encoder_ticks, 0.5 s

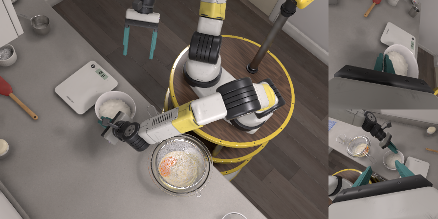R joints -30 -41 -37 126 -5 59 133, 369 -252 303, 50 41 -76, 64 -77 0, 80. L joints -13 38 12 101 47 36 90, 573 -217 80, 0 -71 -71, -96 -19 19, 7. Camera 874 247 1308, -37 -25 -89, -71 69 10
1709,1579,1626,3478,1997,2723,3562,80,1894,2482,2179,3201,2588,2459,3067,7

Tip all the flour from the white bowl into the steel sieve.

1709,1578,1627,3478,1997,2723,3562,80,1899,2399,2147,3101,2498,2651,3117,0
